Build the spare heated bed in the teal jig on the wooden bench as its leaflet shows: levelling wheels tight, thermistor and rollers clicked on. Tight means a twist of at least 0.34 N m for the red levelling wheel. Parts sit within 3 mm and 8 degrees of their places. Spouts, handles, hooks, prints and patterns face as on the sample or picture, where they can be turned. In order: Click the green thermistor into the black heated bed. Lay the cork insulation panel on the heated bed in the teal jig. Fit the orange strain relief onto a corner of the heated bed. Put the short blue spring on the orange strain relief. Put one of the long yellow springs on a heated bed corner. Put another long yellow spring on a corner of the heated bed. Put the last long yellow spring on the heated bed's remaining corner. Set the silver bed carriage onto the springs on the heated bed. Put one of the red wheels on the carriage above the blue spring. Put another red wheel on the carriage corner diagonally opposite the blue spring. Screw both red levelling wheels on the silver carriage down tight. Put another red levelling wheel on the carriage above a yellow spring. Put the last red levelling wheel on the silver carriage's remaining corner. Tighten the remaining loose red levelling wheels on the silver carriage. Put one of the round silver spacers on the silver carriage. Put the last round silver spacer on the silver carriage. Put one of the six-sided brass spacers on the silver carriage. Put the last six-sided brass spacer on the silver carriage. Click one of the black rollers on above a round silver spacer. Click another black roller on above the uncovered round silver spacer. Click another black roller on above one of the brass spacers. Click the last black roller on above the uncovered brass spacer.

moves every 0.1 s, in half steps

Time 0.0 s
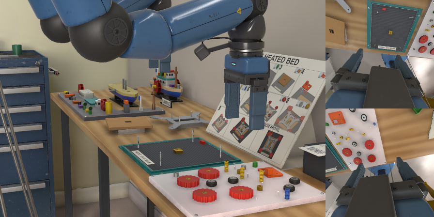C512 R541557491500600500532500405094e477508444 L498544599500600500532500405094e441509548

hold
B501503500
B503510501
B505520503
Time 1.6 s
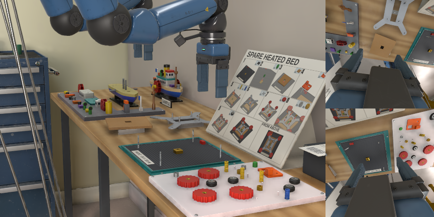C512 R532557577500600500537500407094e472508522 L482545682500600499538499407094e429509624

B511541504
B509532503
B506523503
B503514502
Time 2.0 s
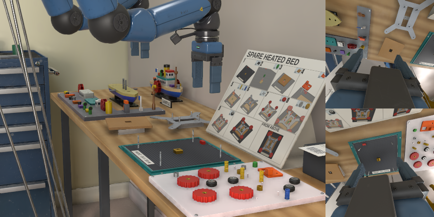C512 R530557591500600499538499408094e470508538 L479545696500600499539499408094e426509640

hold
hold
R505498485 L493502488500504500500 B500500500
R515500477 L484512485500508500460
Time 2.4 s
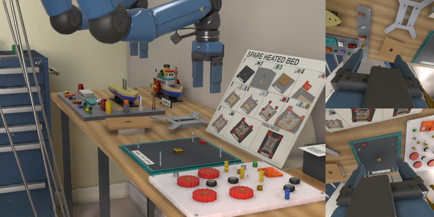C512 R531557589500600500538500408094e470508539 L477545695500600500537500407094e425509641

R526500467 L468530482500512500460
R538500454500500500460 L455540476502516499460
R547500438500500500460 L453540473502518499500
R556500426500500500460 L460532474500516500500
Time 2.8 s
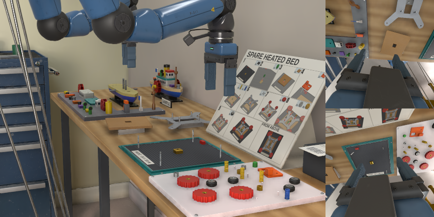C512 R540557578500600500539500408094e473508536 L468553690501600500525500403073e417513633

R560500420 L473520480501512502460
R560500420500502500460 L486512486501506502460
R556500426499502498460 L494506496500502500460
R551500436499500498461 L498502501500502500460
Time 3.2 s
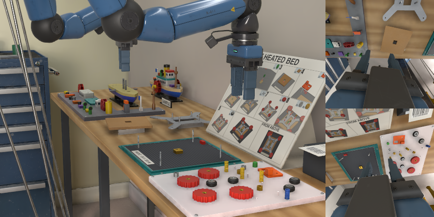C512 R553557561500600501538501407041e479507531 L466555688500600501521501402054e413515630

R539500449 L498502501500500500460
R530498459
R519498471 L500498500500500500460
R511500483 L500498500500500500470
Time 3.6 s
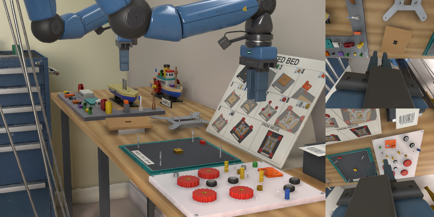C512 R559557553500600501538501408024e483505529 L465555688500600501521501402014e413515630

R505500492
hold
hold
hold
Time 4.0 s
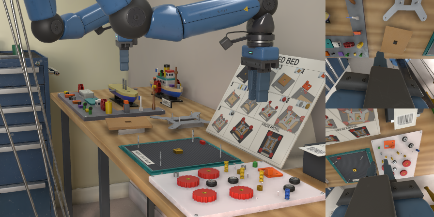C512 R559557553500600500538500407024e483505528 L465556688500600501521500402000e413515630

hold
hold
R500500500
R500508500e500508500 L500506500e500508500
R500520500e500522500 L500520500e500522500
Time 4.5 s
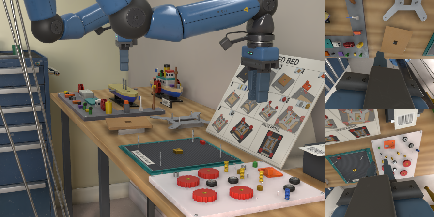C512 R559558553500600500538500407024e483506528 L465556688500600501521501402000e413515630

R500534500e500536500 L500536500e500536500
R500546500e500542500 L500546500e500542500
R500554500e500542500 L500554500e499542498
R500548500e500540500 L500548500e499540498
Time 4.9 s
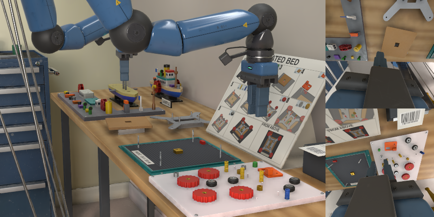C512 R559568553500600500538500407024e483514528 L465566688500600500521500402000e413524630

R500540500e500540500 L499538498e500540500
R500536500e500540500 L500534500e500540500
R498538501e500540500 L500538500e500540500
R498538501e500540500 L500540500e500540500
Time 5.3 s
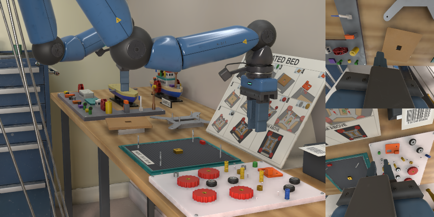C512 R559577553500600500538500407024e483523528 L466575688500600501521501402000e413533630

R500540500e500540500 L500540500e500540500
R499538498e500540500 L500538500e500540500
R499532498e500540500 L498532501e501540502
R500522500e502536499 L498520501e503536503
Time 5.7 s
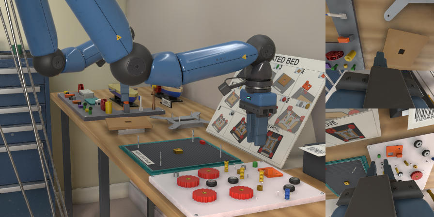C512 R559585553500600500538500407024e483532528 L465584688500600501521500402000e413542630

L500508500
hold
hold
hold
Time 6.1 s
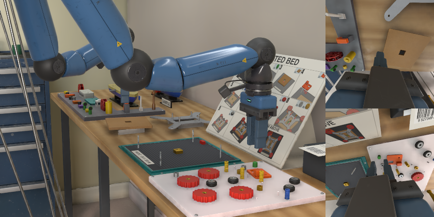C512 R559586553500600500538500407024e483535528 L466585688500600501521501402000e413544630

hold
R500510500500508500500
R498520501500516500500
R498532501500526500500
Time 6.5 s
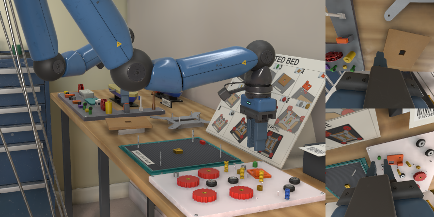C512 R559588553500600500532500405024e483535528 L465585688500600501521501402000e413544630

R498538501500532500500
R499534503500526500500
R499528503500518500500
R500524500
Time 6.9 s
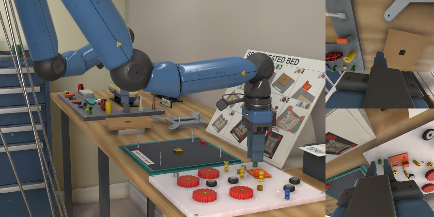C512 R559596553500600500513500401024e483535529 L465585688500600501521501402000e413544630

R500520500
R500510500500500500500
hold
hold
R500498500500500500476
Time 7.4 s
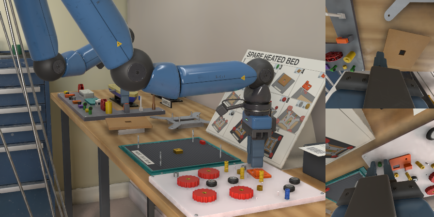C512 R559599553500600500512500401024e483535529 L465585688500600501521500402000e413544630

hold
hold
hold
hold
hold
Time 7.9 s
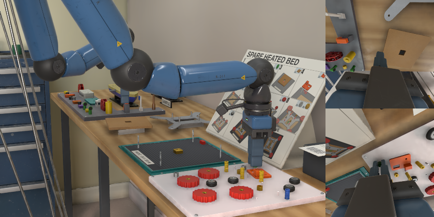C512 R559599553500600500512500401011e483534529 L465585688500600501521500402000e413544630

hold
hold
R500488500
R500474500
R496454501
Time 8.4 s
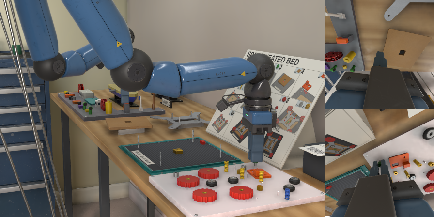C512 R559595553500600500512500401011e483535529 L466585688500600501521501402000e413544630

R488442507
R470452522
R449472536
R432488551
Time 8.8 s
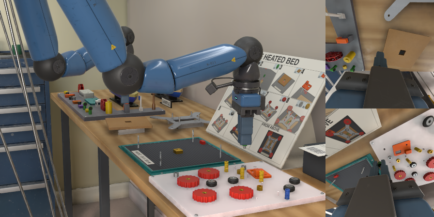C512 R551586559500600500512500401011e479537529 L465585688500600501521501402000e413544630

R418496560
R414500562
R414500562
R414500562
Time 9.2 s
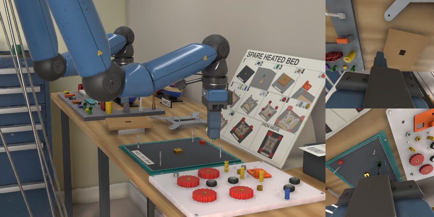C512 R532585573500600500512500401011e467541531 L465585688500600501521501402000e413544630

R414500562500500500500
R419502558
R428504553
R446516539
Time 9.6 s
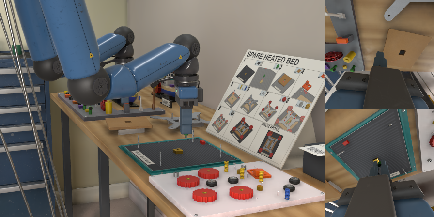C512 R515586586501600499512499401011e458543531 L465585688500600501521500402000e413544630

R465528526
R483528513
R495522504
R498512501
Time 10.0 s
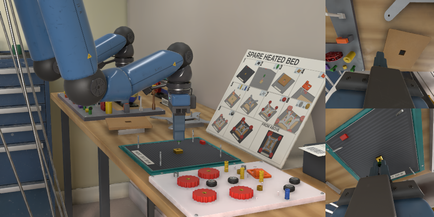C512 R511592588500600500512500401011e456544531 L466585688500600501521501402000e413544630

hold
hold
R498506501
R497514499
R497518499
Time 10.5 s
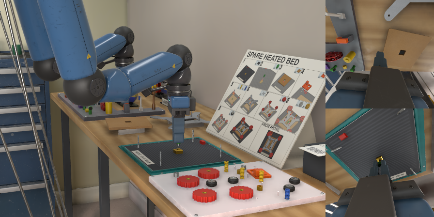C512 R511594588500600500512500401011e456544531 L465585688500600501521500402000e413544630

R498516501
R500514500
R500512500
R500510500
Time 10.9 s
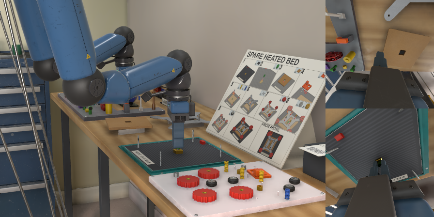C512 R511597588500600500512500401011e456544531 L465585688500600501521501402000e413544630

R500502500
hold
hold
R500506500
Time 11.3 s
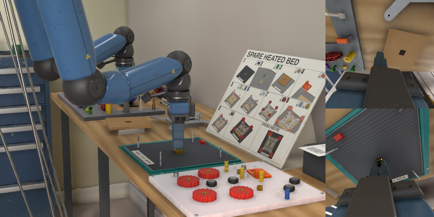C512 R511597588500600500512500401011e456544531 L465585688500600501521500402000e413544630

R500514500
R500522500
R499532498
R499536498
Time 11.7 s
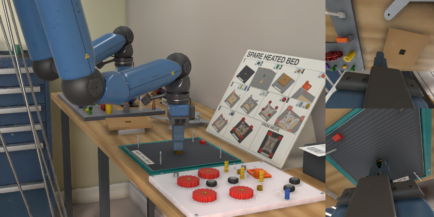C512 R511599588501600500512500401012e456544531 L465585687501600501521501402000e413544630

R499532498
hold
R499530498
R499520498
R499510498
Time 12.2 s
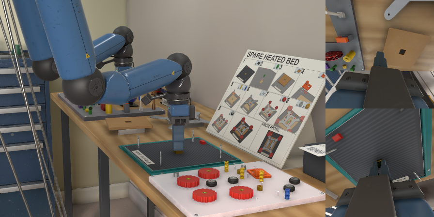C512 R511599588500600500512500401011e456544531 L465585687500600501521501402000e413544630

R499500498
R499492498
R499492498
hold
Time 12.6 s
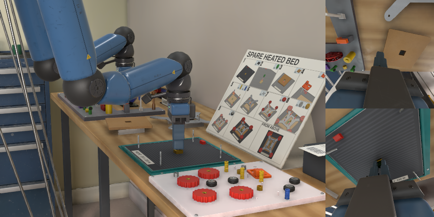C512 R511598588500600500512500401011e456544531 L466585688500600501521500402000e413544630

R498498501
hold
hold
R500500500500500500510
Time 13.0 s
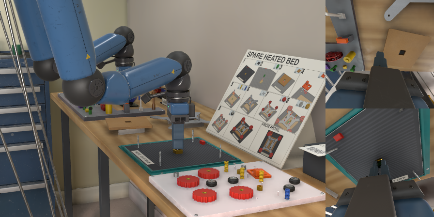C512 R511598588500600500512500401011e456544531 L465585688500600501521501402000e413544630

hold
hold
hold
R500496500
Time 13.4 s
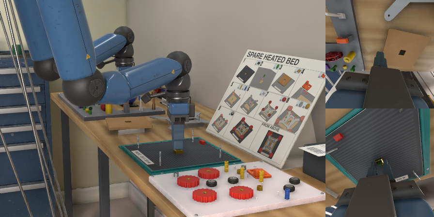C512 R511598588500600500512500401021e456544531 L465585688500600501521500402000e413544630

R502490499
R502484499
R502484499
R500488500
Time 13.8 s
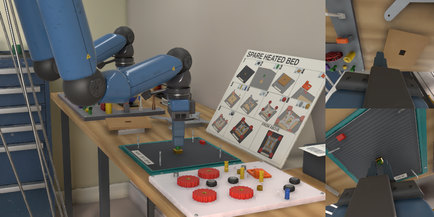C512 R511595588500600500512500401021e456544531 L465585688500600501521500402000e413544630

R500494500
R500498500
R500500500500500500479
hold
hold
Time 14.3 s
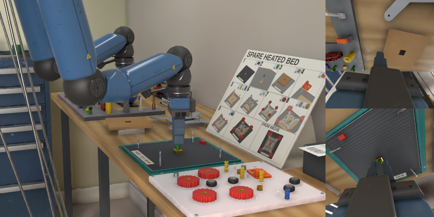C512 R511594588500600500512500401021e456544531 L465585688500600501521500402000e413544630

hold
hold
hold
hold
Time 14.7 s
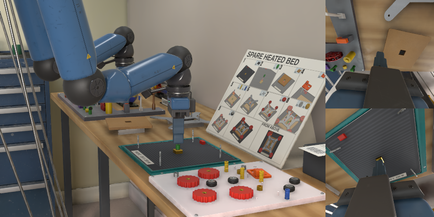C512 R511594588500600500512500401000e456544531 L465585688500600501521500402000e413544630

R500506500
R500514500
R499520498
R499528498
